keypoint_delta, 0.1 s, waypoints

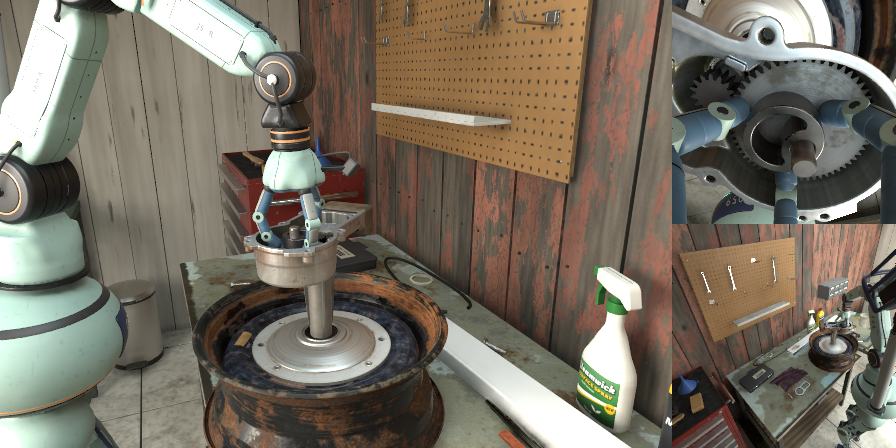R -68 263 765, 2 100 3, -52 3 -85, 55, tips 0 -37 147, 30 19 146, -29 19 145. Base. Camera 610, -1 30 95, 100 3 0

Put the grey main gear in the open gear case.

R500500500501500505497500497t500499500i501500500m500500500 B500500500
